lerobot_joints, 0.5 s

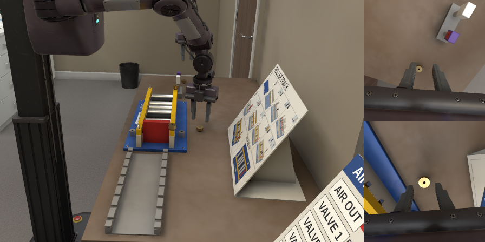R joints 96 0 -128 78 -54 13 -81, 486 10 45, 0 0 -100, 95 -31 0, 42. L joints 114 77 -127 90 -76 5 -150, 435 492 141, 0 0 -100, -95 -32 0, 31. Torso joints 831. Base. Camera 415 -1182 573, 0 91 -42, 100 1 3
{"right_j1.pos": 96.0, "right_j2.pos": -0.4, "right_j3.pos": -127.9, "right_j4.pos": 77.8, "right_j5.pos": -53.7, "right_j6.pos": 13.2, "right_j7.pos": -81.2, "right_grip.pos": 38, "left_j1.pos": 113.9, "left_j2.pos": 76.8, "left_j3.pos": -127.0, "left_j4.pos": 89.8, "left_j5.pos": -76.2, "left_j6.pos": 5.2, "left_j7.pos": -149.7, "left_grip.pos": 29, "t1.pos": 831.0, "forward.pos": 0.0, "left.pos": 0.0, "turn_left.pos": 0.0}

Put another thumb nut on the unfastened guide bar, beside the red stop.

{"right_j1.pos": 96.0, "right_j2.pos": -0.7, "right_j3.pos": -128.1, "right_j4.pos": 77.7, "right_j5.pos": -53.5, "right_j6.pos": 13.4, "right_j7.pos": -112.9, "right_grip.pos": 38, "left_j1.pos": 113.8, "left_j2.pos": 76.7, "left_j3.pos": -127.0, "left_j4.pos": 89.7, "left_j5.pos": -76.1, "left_j6.pos": 5.3, "left_j7.pos": -149.7, "left_grip.pos": 29, "t1.pos": 832.5, "forward.pos": -0.1, "left.pos": 0.0, "turn_left.pos": 0.0}
